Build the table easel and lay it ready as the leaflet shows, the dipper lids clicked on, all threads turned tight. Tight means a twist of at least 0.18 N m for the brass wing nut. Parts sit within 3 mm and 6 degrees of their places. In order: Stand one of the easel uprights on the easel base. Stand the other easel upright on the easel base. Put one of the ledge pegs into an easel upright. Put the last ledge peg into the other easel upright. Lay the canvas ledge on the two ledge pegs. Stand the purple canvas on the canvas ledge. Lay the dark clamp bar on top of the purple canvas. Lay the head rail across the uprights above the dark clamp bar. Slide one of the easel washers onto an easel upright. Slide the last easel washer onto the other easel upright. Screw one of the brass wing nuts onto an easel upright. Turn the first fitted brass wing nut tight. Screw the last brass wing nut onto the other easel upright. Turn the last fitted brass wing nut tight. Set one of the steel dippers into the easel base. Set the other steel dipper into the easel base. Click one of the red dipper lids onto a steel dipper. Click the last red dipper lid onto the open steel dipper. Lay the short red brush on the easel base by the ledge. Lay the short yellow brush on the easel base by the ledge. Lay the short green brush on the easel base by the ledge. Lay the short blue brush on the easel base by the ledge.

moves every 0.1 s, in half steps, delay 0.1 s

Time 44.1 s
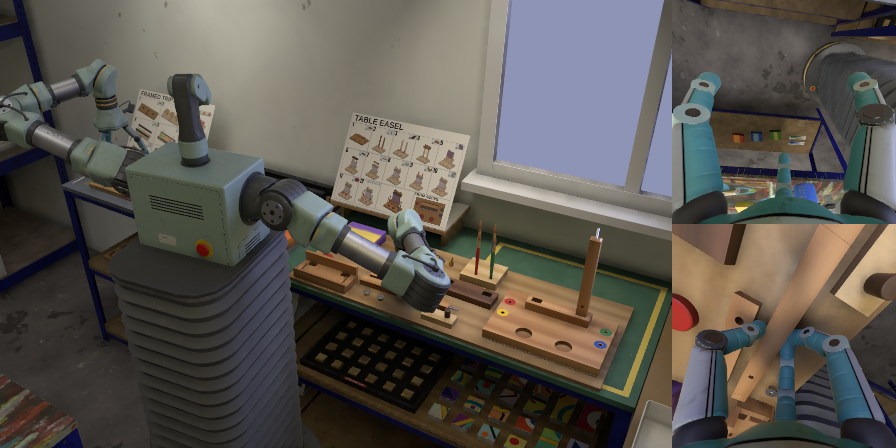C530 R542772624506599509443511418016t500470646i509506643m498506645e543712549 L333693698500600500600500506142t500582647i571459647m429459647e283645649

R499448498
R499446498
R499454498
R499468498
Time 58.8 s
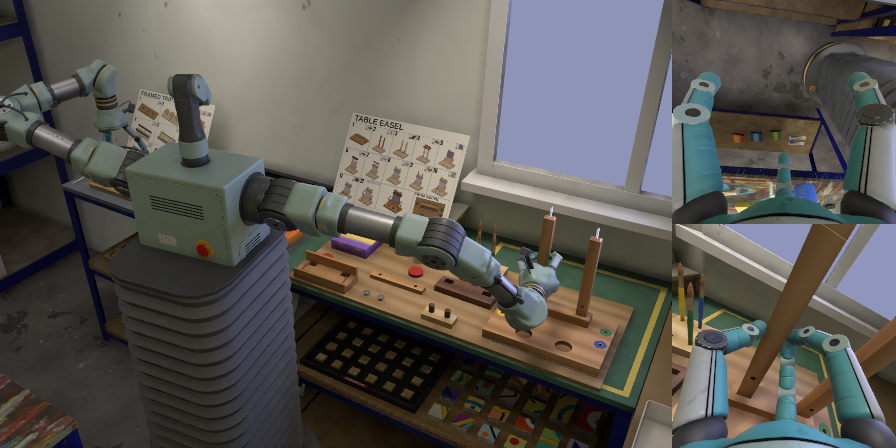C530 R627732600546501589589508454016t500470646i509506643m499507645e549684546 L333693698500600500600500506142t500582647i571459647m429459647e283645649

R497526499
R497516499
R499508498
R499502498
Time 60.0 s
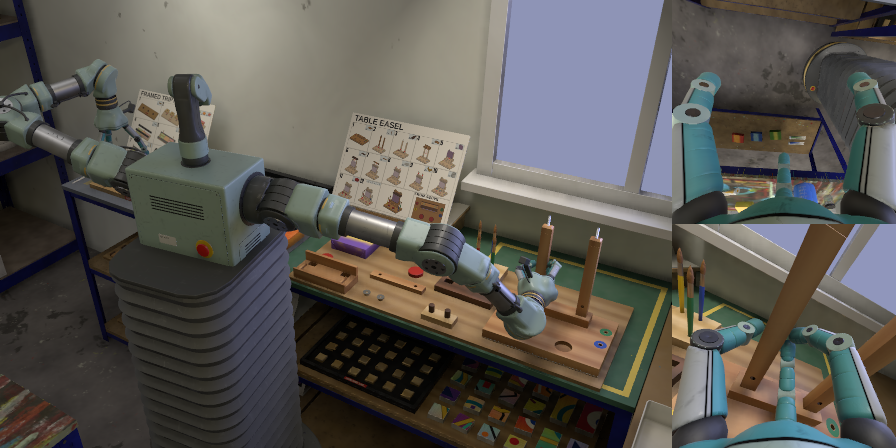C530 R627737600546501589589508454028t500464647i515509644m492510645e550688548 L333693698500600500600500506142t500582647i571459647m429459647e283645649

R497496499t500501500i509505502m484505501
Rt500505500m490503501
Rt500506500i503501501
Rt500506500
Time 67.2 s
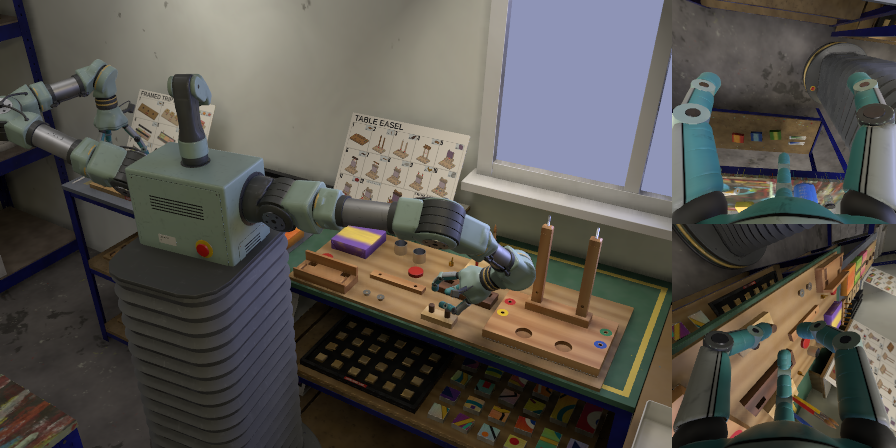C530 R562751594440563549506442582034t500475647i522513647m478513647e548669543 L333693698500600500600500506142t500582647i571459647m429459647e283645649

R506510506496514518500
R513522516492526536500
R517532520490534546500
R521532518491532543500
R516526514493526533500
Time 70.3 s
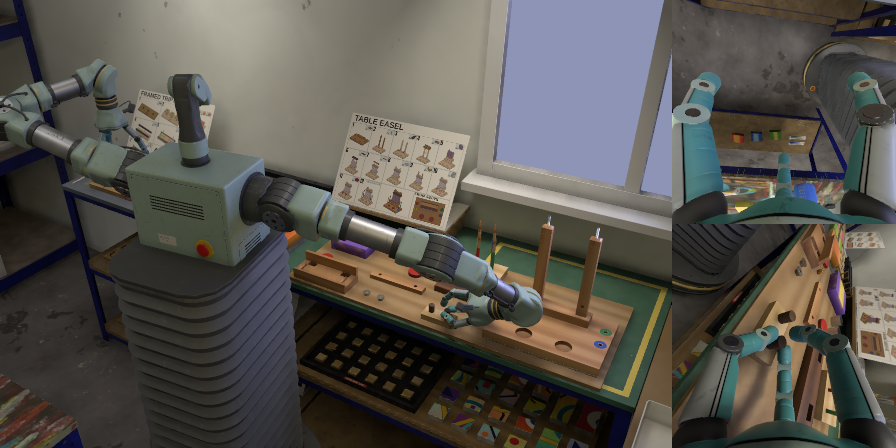C530 R566766598435547560541456580015t500484648i512507647m486509648e550696552 L333693698500600500600500506142t500582647i571459647m429459647e283645649

Ri495497500
Ri495497500
Ri495497499
Rt500503499i497498498m504497498
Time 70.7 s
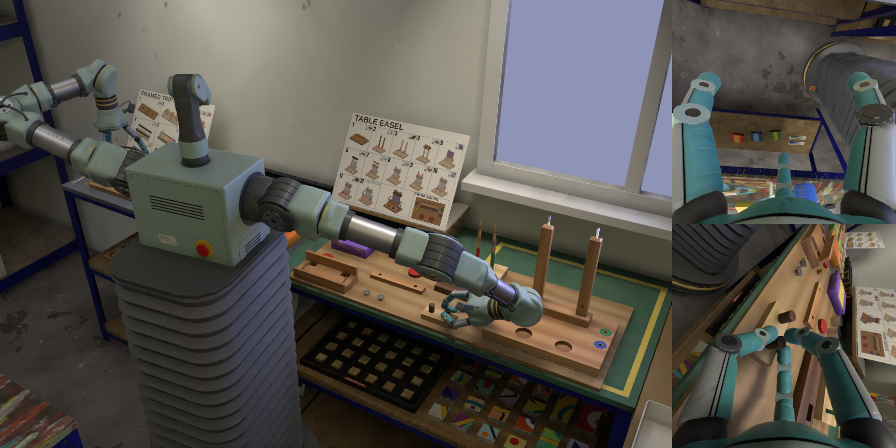C530 R566766598435547560541456580012t500483647i506504647m485509647e550696552 L333693698500600500600500506142t500582647i571459647m429459647e283645649

Rt500506498i494497496m509495496
Ri496498497m508495497
hold
Ri498499499m504494497
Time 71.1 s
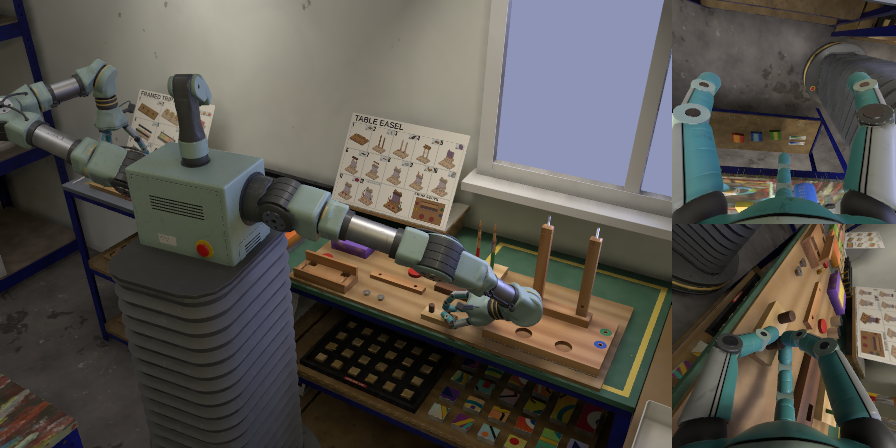C530 R566766598435547560541456580008t500484647i504503645m488509647e550696552 L333693698500600500600500506142t500582647i571459647m429459647e283645649

hold
hold
R499494498t500506497m505494497
R499492498
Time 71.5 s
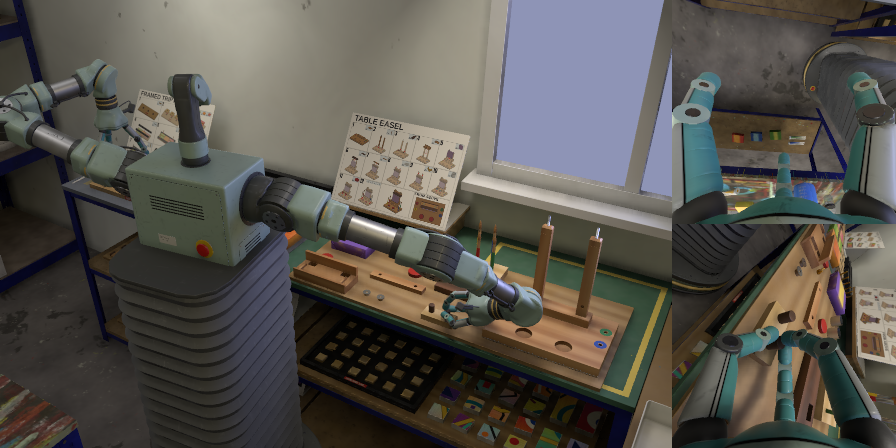C530 R566766598435547560541456580008t500484647i504503645m487509646e550696552 L333693698500600500600500506142t500582647i571459647m429459647e283645649

R499486498m505493497
R497480499
R497472499
R497466499
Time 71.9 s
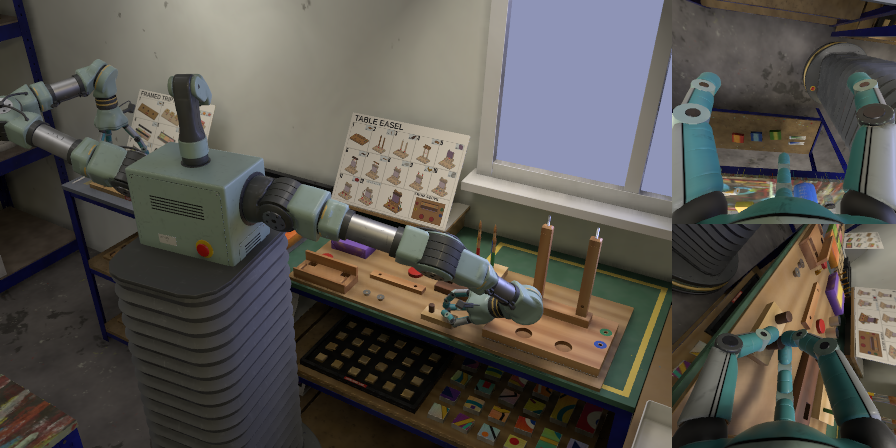C530 R566764598435547560541456580008t500485646i504503645m487509647e550693551 L333693698500600500600500506142t500582647i571459647m429459647e283645649

R499462498
R499460498
R499464498i499499499m505492496
R497472499
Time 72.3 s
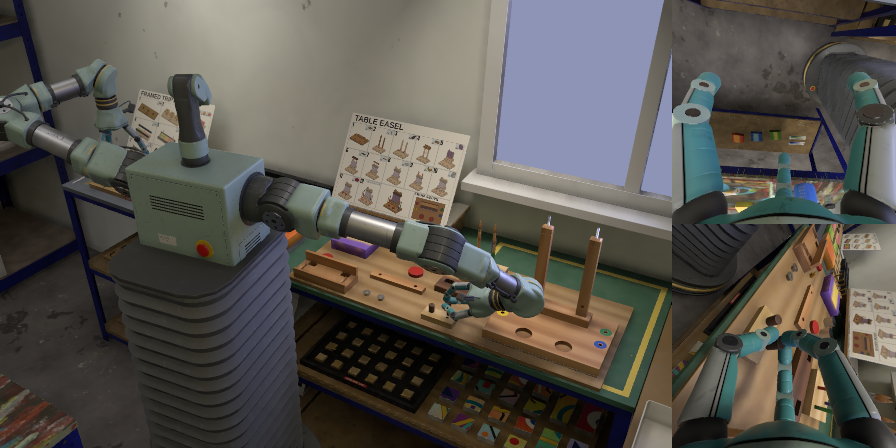C530 R566758598435547560541456580008t500484646i504503645m487509647e550688549 L333693698500600500600500506142t500582647i571459647m429459647e283645649

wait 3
R499496498
hold
hold
R501494497502496495500
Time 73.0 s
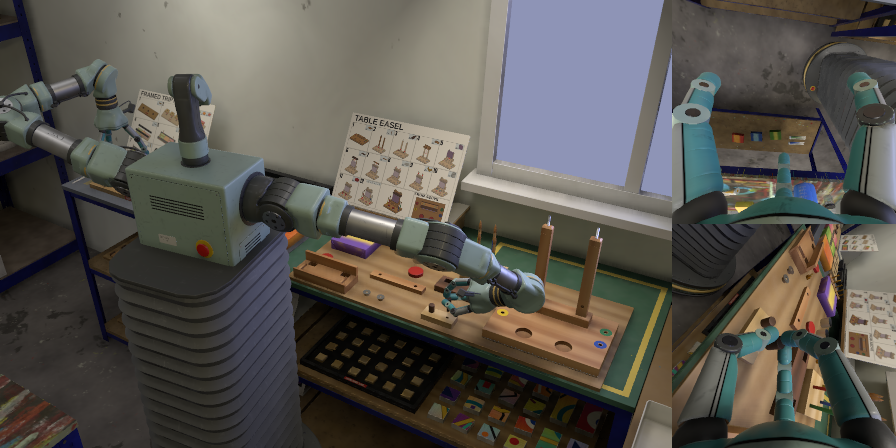C530 R566756598435547560541456580008t500484646i504502645m487508646e550686549 L333693698500600500600500506142t500582647i571459647m429459647e283645649

R505492497502492487500
R514488497504482478500
R522486495504476469500
R530482493507466458500t500505498i501500501m503494498
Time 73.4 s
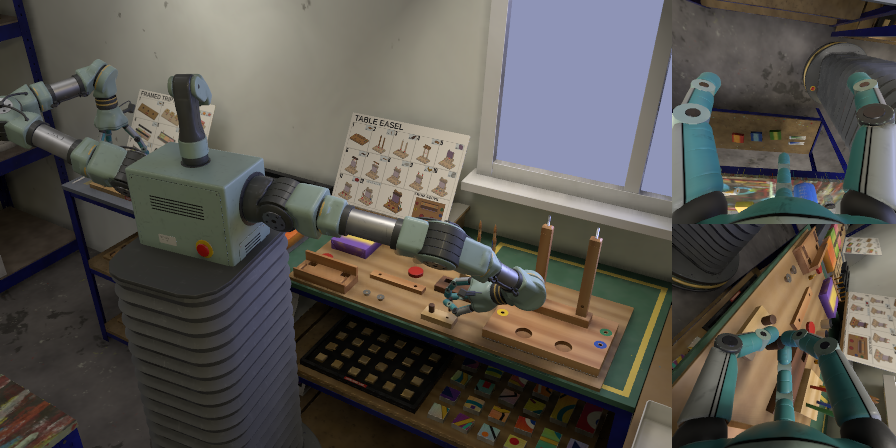C530 R568756598435551556533452581008t500484646i504502645m487508646e550685549 L333693698500600500600500506142t500582647i571459647m429459647e283645649

R538480491507460449500
R545480490508454442500
R549484490508452439500i497499498m503495498
R553486490509452436500t500504498i498499498
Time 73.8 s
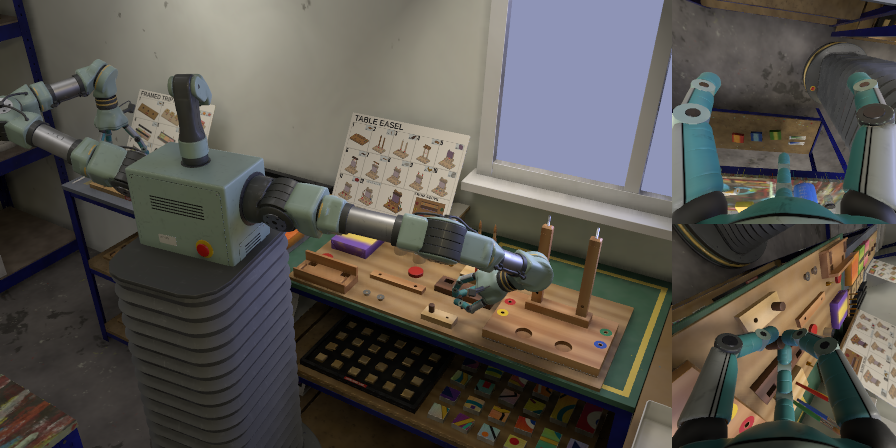C530 R574753596441567544499444583009t500484647i505503646m487508647e551681548 L333693698500600500600500506142t500582647i571459647m429459647e283645649

R555488489510452438500i499500499
R558492490508452439500i501501500
R560494489508452437500t500505498
R561498491509452436500i499500500
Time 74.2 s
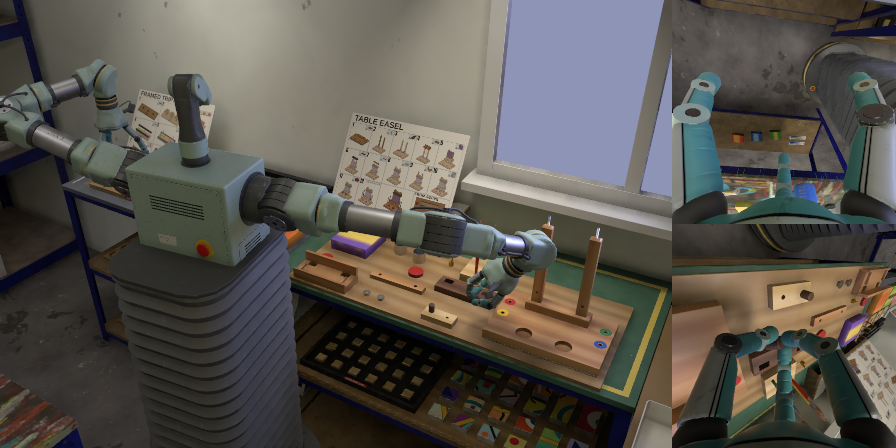C530 R584753594456583534458448575009t500484646i505503645m487508647e550676547 L333693698500600500600500506142t500582647i571459647m429459647e283645649

R562498490509452436500
R564502489510452438500i498499499
R564504489508452439500m504494497
R566506488508452439500t500506498i498499499m505494497
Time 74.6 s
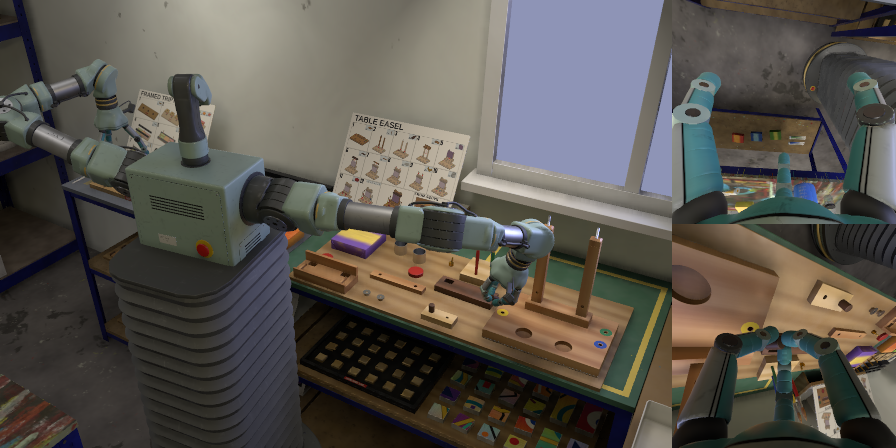C530 R595754592480593529424466556008t500484646i504503645m487508647e549672545 L333693698500600500600500506142t500582647i571459647m429459647e283645649

R566506488510452438500t500507497i497498498m505493496
R567508490510454438500t500506497i499499499m504494497
R564508489508454439500i498499499m505493496
R558508490507460444500
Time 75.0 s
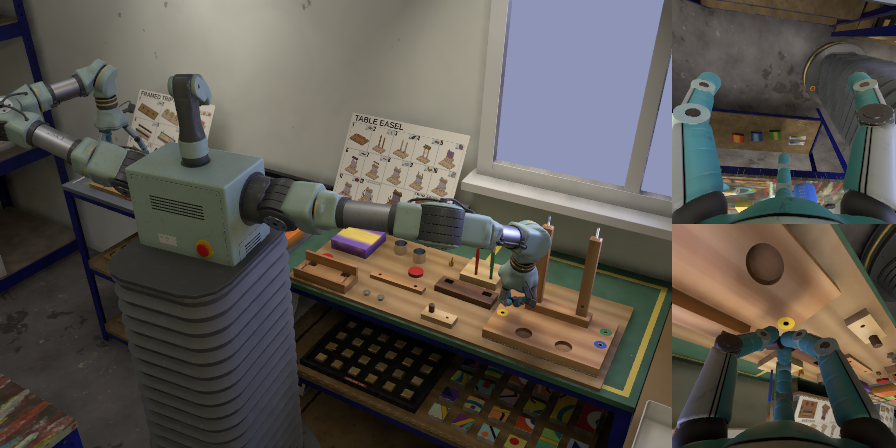C530 R607755590504595532405494531008t500485646i504502644m487508647e548669542 L333693698500600500600500506142t500582647i571459647m429459647e283645649

R552506491506464452500
R539504493505474463500m505493497
R528502494505482475500
R516500496503490485500
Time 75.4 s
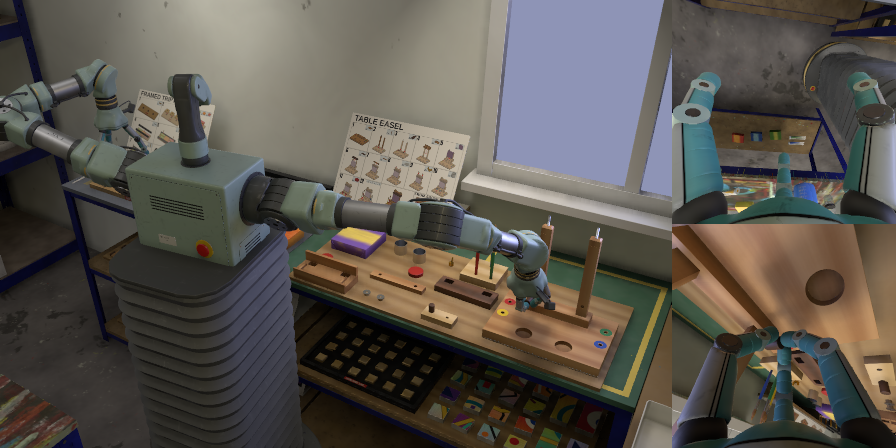C530 R616757589522590537402518512008t500484646i503502644m487508646e547669541 L333693698500600500600500506142t500582647i571459647m429459647e283645649

hold
hold
hold
hold
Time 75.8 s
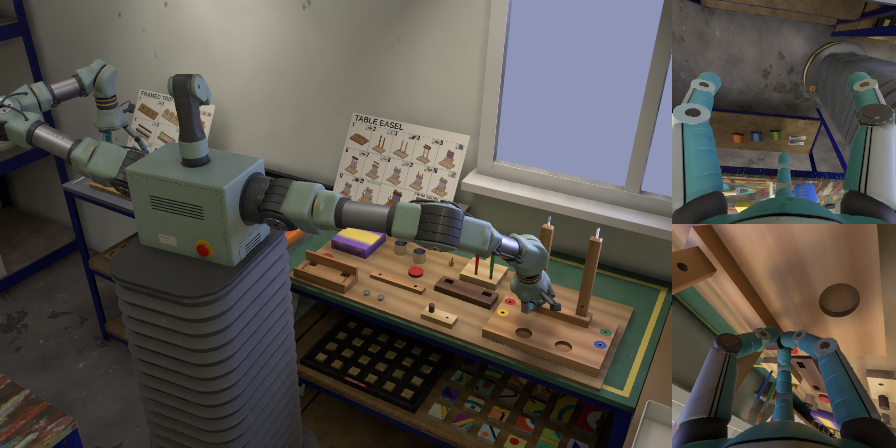C530 R618757589525589539403523509008t500484646i503502644m486508647e547670541 L333693698500600500600500506142t500582647i571459647m429459647e283645649

hold
hold
hold
hold
R496498500
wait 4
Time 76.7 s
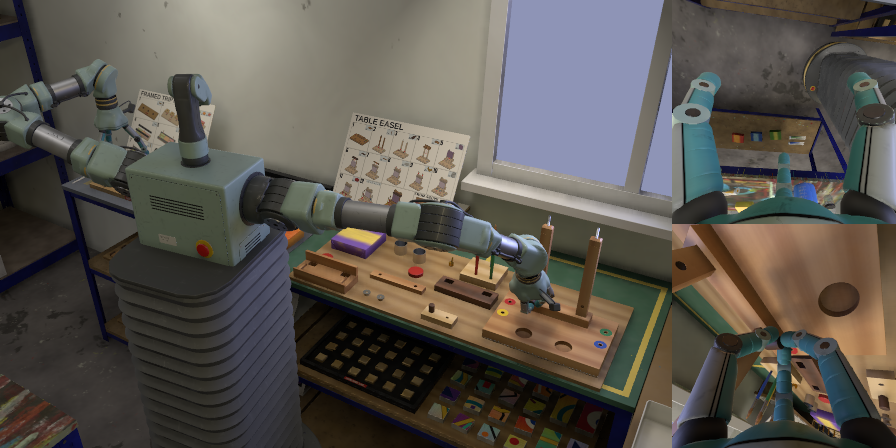C530 R617757589525589539403523509008t500484646i503502644m486508647e547670541 L333693698500600500600500506142t500582647i571459647m429459647e283645649

R499496503
R498494505498502501500i499498499
R499494507
R499494507
hold
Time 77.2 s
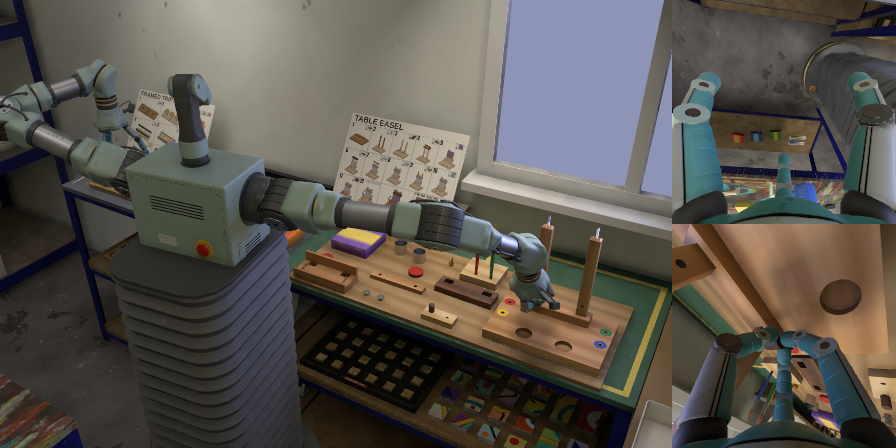C530 R617757590525589538403522510008t500484646i504502644m487508647e548670542 L333693698500600500600500506142t500582647i571459647m429459647e283645649

R500496504
R500496504
R503496505
R504496507
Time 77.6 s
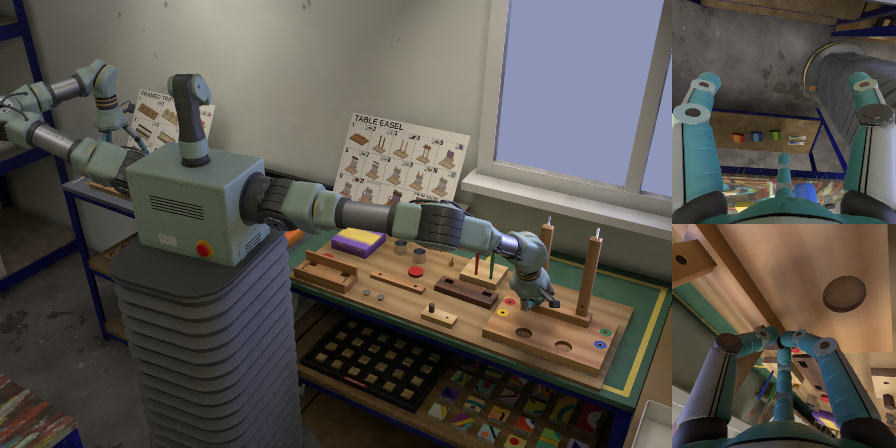C530 R618757591524589538403522510008t500484646i504502644m487508647e548670542 L333693698500600500600500506142t500582647i571459647m429459647e283645649

R505498509
R506498511
R497496499
hold
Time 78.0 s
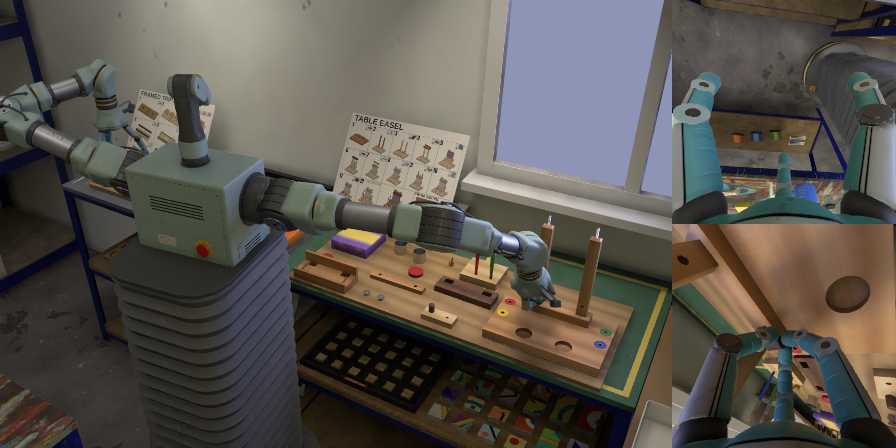C530 R618757592524590537403522510008t500485646i505502645m488509646e548671543 L333693697500600500600500506142t500582647i571459647m429459647e283645649

hold
hold
hold
hold
R496498497
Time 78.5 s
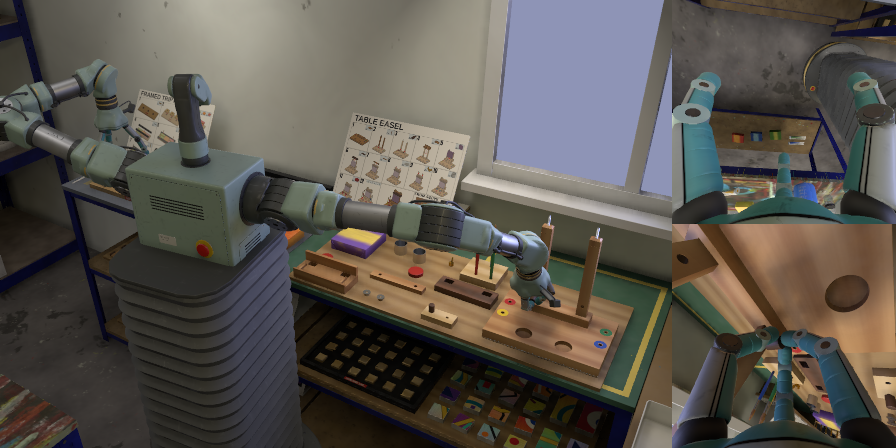C530 R618757592524589538403522510008t500485646i504502645m487509647e548671542 L333693698500600500600500506142t500582647i571459647m429459647e283645649

R495498496
R494498494
R494496492
hold
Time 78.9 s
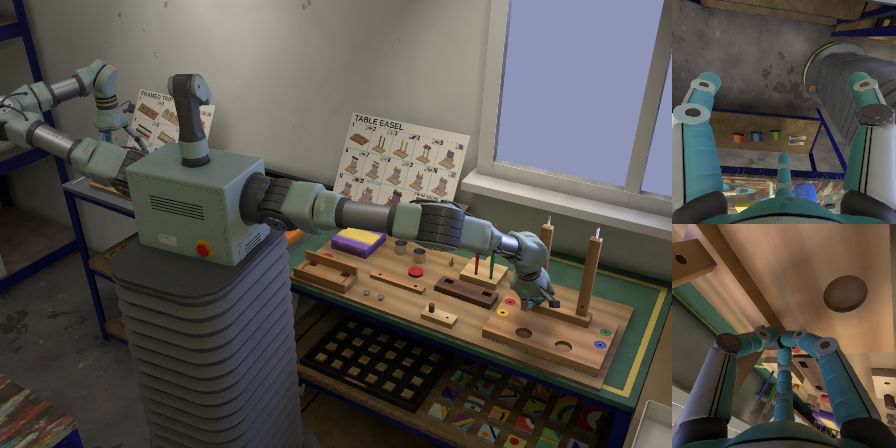C530 R618757591525589538403522510008t500484646i504502644m487508647e548670542 L333693698500600500600500506142t500582647i571459647m429459647e283645649

hold
hold
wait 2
R499498498498500501500
R499496498496500502500
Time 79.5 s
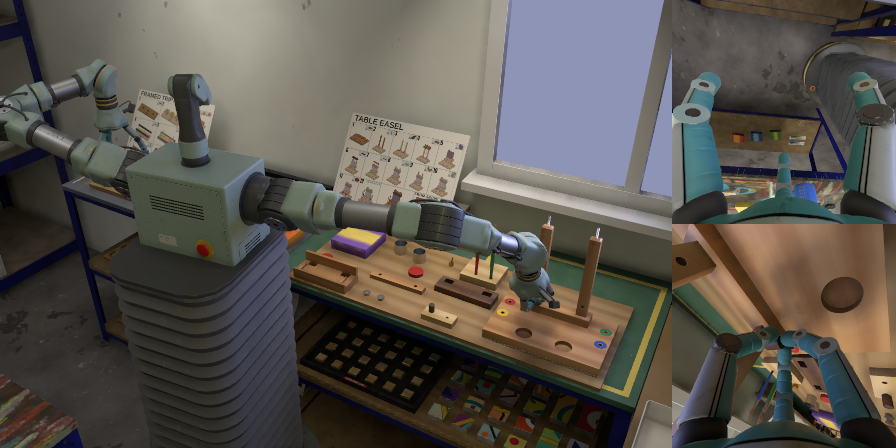C530 R617757591524589538403522510008t500484646i504502644m487508647e548670542 L333693698500600500600500506142t500582647i571459647m429459647e283645649

R499496498495500503500
R501494497493500504500
R502496499
R501496502496500502500
